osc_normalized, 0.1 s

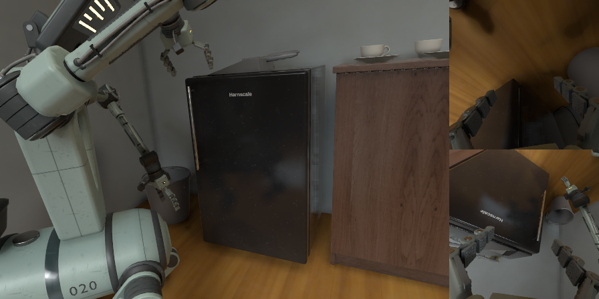R 453 160 823, 39 52 -76, -86 50 -11, 116. L 340 388 253, 25 9 -97, -34 94 0, 116. Camera 232 -778 827, 30 91 -28, 94 -33 -8

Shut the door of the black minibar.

done
